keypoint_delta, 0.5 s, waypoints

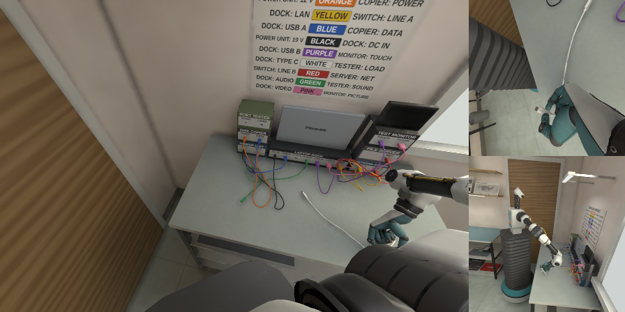R 480 628 164, -11 38 -92, -59 72 37, 2, tips 19 34 107, 18 57 109, 6 45 63, -10 43 56, -22 41 51. Base. Head -21 47. Camera 1499, 0 73 68, 100 0 0

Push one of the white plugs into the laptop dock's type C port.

R455507548465484500485485496t502522486i505479485m500500500r500500500l500500500 B500500500 E500500
